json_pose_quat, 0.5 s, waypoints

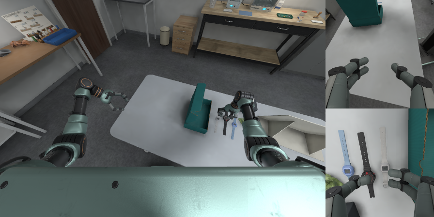R 518 -473 86, -1 1 -100, 42 91 0, 32, tips 0 -25 129, 12 24 131, -12 24 131. L 540 257 222, -1 -68 -73, -94 26 -23, 49, tips 0 34 146, 12 -33 147, -12 -32 147. Base. Head 0 57. Camera 127 -4 820, 54 0 -84, 0 -100 0
{"right": {"position": [0.518, -0.473, 0.086], "rotation": [0.006, -0.214, -0.977, -0.002], "gripper": 0.032, "thumb": [0.000, -0.025, 0.129], "index": [0.012, 0.024, 0.131], "middle": [-0.012, 0.024, 0.131]}, "left": {"position": [0.540, 0.257, 0.222], "rotation": [0.214, 0.528, -0.766, 0.299], "gripper": 0.049, "thumb": [0.000, 0.034, 0.146], "index": [0.012, -0.033, 0.147], "middle": [-0.012, -0.032, 0.147]}, "base": [0.000, 0.000, 0.000], "head": [-0.001, 1.000]}

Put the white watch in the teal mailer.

{"right": {"position": [0.515, -0.471, 0.089], "rotation": [0.004, -0.215, -0.977, -0.001], "gripper": 0.031, "index": [0.012, 0.023, 0.131], "middle": [-0.012, 0.023, 0.131]}, "left": {"position": [0.538, 0.259, 0.223], "rotation": [0.214, 0.527, -0.766, 0.300], "gripper": 0.050, "middle": [-0.012, -0.033, 0.147]}, "base": [0.006, -0.008, 0.034]}
